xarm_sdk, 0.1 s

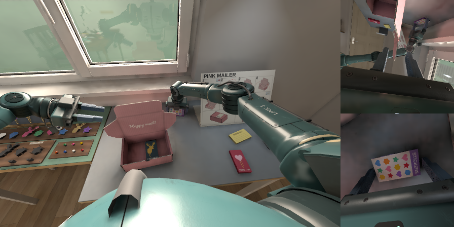R 641 -208 15, 19 -8 -98, -36 -93 0, 110. L 483 153 240, -1 -91 -41, 100 -3 4, 40. Base. Head -15 45. Camera 108 -21 559, 68 -18 -71, -26 -97 0
right.set_servo_cartesian([641.2, -208.1, 15.2, 179.8, -12.0, -20.9])
right.set_gripper_position(848)
left.set_servo_cartesian([483.4, 153.1, 240.4, 174.6, 65.6, 83.4])
left.set_gripper_position(310)
base.move(0.0, 0.0, 0.0)
head.move(-14.9, 44.9)

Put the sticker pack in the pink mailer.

right.set_servo_cartesian([640.9, -208.2, 15.1, 179.8, -12.0, -20.9])
right.set_gripper_position(825)
left.set_servo_cartesian([483.3, 153.0, 240.5, 174.6, 65.7, 83.4])
base.move(0.1, 0.0, 0.0)
